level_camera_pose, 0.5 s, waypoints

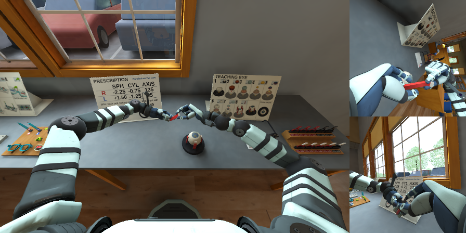R 18 422 376, -91 42 -9, -27 -41 87, 3, tips 13 29 105, 13 51 105, 6 38 54, -8 35 49. L -16 452 386, 76 -17 -63, -55 -68 -48, 12, tips 12 -22 104, 13 -57 105, 6 -36 61, -9 -33 55. Base. Head 0 49. Camera 649, 0 75 66, 100 0 0
R505605344409542491473459587003t500500500i500500500m500500500r500500500 L496613347576483437445432452012t500500500i500500500m500500500r500500500 B500500500 E500500

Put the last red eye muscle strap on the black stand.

R510600345410541484466460585000t501508498i502492498 L485615352580491441452431446012t500501500m500500502r500500499
